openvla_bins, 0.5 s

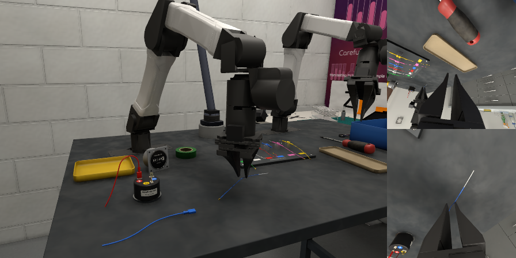R 106 92 565, -1 99 16, 92 7 -38, 14. L 492 -36 785, -33 92 -20, 76 13 -63, 13. Camera 252, 0 -98 -22

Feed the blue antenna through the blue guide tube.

128 134 130 129 128 127 58 128 128 128 128 128 128 44
